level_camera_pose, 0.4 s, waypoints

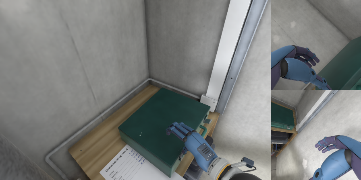R 560 128 53, 0 100 0, -5 0 100, 116, tips 15 -27 139, 23 111 142, 6 111 142, -11 111 137. L 111 495 303, -38 71 60, 38 71 -60, 75, tips 15 4 142, 23 -86 142, 6 -86 142, -10 -87 137. Camera 656, -7 62 78, 99 11 0
R640532263500600500495500600116t500500500i500500500m500500500r500500500 L528624326462571560538571440075t500500500i500500500m500500500r500500500

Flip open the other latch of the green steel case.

L527630327t500499500
